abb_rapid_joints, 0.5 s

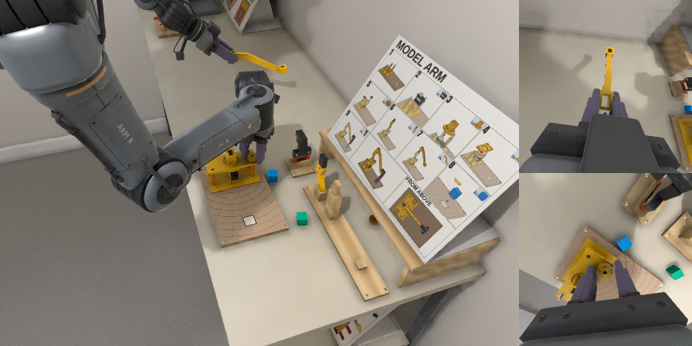R joints 7 -5 -35 82 -45 -90 -148, 353 44 90, 0 0 -100, 74 -67 0, 34. L joints 56 82 -123 115 28 -25 75, 393 398 179, 74 -9 -67, -12 -99 0, 22. Torso joints 594. Base. Camera 140 -680 793, 21 67 -71, 95 -30 1
T_ROB_R: MoveAbsJ [7.1,-5.4,-34.7,81.6,-44.5,-90.5,-148.0], vmax, fine, tool0;
T_ROB_R: g_MoveTo 34.3;
T_ROB_L: MoveAbsJ [55.6,81.6,-122.6,114.5,27.6,-25.0,75.4], vmax, fine, tool0;
T_ROB_L: g_MoveTo 22.1;
Set_torso [594.1];
Set_base [0.0,0.0,0.0];

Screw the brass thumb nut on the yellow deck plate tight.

T_ROB_R: MoveAbsJ [7.0,-5.6,-34.5,81.5,-44.6,-90.5,-148.0], vmax, fine, tool0;
T_ROB_R: g_MoveTo 0.3;
T_ROB_L: MoveAbsJ [55.6,81.6,-122.6,114.5,27.8,-25.0,75.3], vmax, fine, tool0;
T_ROB_L: g_MoveTo 0.2;
Set_base [0.0,0.1,0.0];
